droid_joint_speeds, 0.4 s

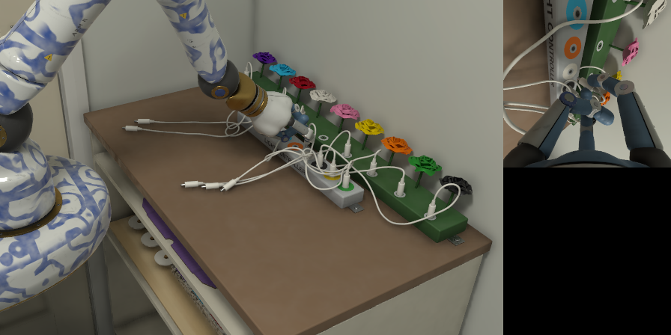R joints 20 33 20 123 22 -27 -13, 631 -42 930, 76 -9 -64, 60 -29 75, 17, tips 0 28 101, 15 0 145, -6 2 142. Torso joints 539. Base. Camera -67 -922 1585, 45 70 -55, 85 -52 4

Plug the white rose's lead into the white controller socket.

[-0.03, 0.09, 0.02, 0.06, 0.00, -0.32, 0.08, 0.90, 0.000, 0.000, 0.000, 0.000, 0.000, 0.000, 0.000, 0.000, 0.000, 0.000, 0.000, 0.000, 0.000]
